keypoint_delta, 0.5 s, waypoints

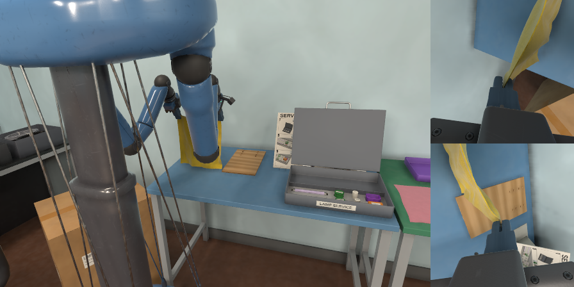R 7 351 1292, 18 85 50, 29 -53 80, 2. L -213 351 1372, 18 85 50, -28 53 -80, 2. Base. Camera 647, -2 35 94, 100 6 0

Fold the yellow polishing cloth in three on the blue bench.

R476533434499501498497507491 L476534434501499499499505493 B500500500
